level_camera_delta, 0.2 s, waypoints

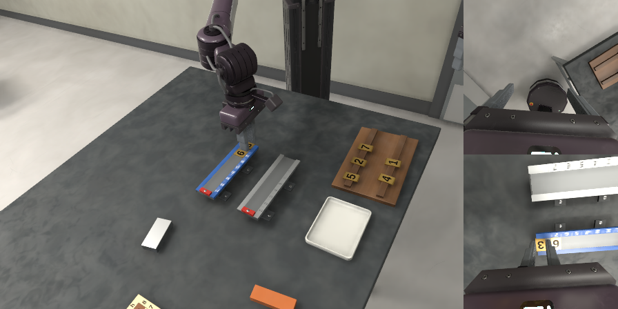R -40 561 646, 0 100 0, -57 0 -82, 19. L 493 455 727, 0 100 0, -96 0 -30, 110. Camera 603, -9 68 73, 99 14 0

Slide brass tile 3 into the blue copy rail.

R500500500500500500515 L500500500
